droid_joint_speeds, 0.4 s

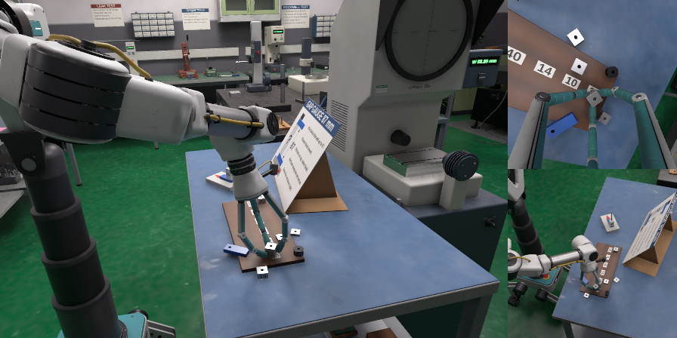R joints 74 49 -97 95 -120 69 -37, 551 -250 27, 25 -14 -96, 1 -99 14, 25, tips 0 -18 199, 16 10 199, -17 11 199. Torso joints 487. Base. Camera 422 -883 498, 14 91 -38, 99 -17 -3

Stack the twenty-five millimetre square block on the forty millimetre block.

[0.12, 0.06, 0.06, 0.14, 0.09, 0.16, -0.01, 0.95, 0.000, 0.003, -0.001, -0.001, -0.001, -0.003, 0.002, -0.002, -0.002, 0.000, 0.000, 0.000, 0.000]
